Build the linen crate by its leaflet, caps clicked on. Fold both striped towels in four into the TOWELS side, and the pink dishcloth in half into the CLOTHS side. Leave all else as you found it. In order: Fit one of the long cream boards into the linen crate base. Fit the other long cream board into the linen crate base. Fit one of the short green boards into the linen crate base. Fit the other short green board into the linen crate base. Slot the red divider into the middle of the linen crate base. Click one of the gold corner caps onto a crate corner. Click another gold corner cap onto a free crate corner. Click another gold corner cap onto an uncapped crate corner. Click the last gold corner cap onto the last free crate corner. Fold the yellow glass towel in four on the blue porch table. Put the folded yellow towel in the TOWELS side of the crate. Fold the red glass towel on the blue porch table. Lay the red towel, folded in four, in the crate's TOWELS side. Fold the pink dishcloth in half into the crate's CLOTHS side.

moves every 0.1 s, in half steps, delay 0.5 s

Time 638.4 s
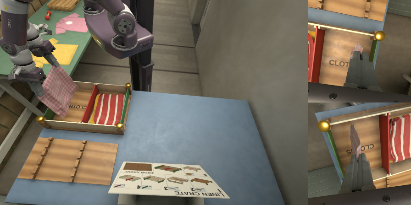C556 R372644398520598494598480496002e380531436 L369647349499595469400501505002e411540386

R494510502 L494510502
R501512502 L504512502
R507514502 L507514502
R510514502 L508514501
R518510500 L516510500
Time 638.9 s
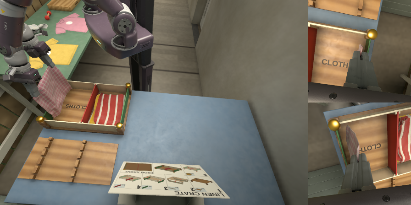C556 R366646398519598494598481496002e377534436 L363649350499595469400500504002e407544386

R526506499 L527506500
R530506501 L530504501
R531506499 L533506501
R531506499 L530506501
R527506500 L530506501
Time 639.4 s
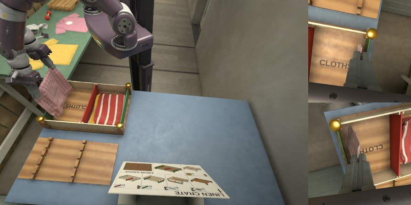C556 R366650398518598494598481496002e377536434 L364653350498595469400500505002e407546386

R527510500 L526510499
R524516500 L524518500
R524520500 L524520500
R524520500 L524518500
R523520501 L525520502
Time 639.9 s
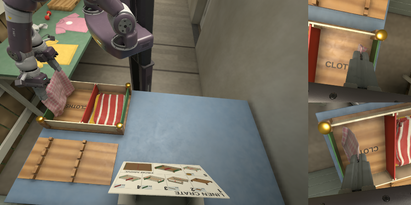C556 R374652398518598494598482496002e381536432 L372655349498595469400499505002e410544385

R523518501 L523518501
R514510501 L513510502
hold
hold
hold
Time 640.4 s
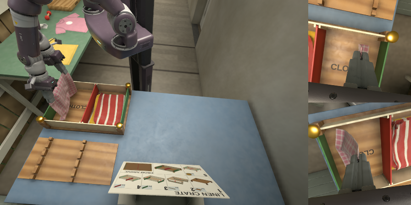C556 R381657397518598494598481496002e383540428 L378661349498595469400499505002e412547383

hold
hold
hold
R510506502502500499500 L511506501
R518516503502500496500 L520514501
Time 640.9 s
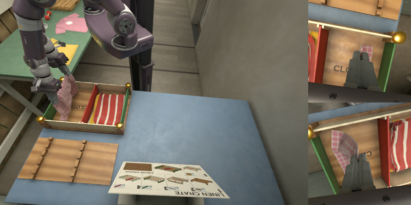C556 R383660397518598494598481496002e384541428 L380663349498595469400500505002e412548383

R523518501503500495500 L521514500
R523516501503500495500 L521514500
R521518503503500495500 L523516501
R521518503503500495500 L523516501
R523516501503500495500 L520514501
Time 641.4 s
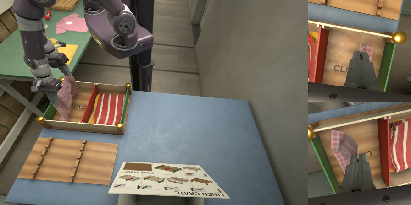C556 R384661397519598495598481496002e384542426 L382664349498595469400500505002e413549383

R521516500503500495500 L520516501
R520518501 L520518501
R518518503 L518518500
R517518501 L517516501
R517520501 L517516501
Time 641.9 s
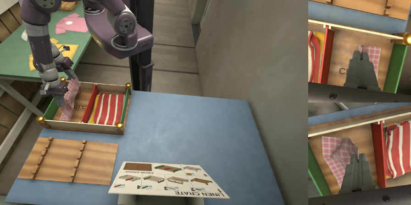C556 R390666397524597499597476496002e386547423 L387669348498595469400500505002e415552382

R515520502 L517518501
R517518501 L517520501
R517516501 L517518501
R515518502 L517518501
R517518501e505518488 L515518502
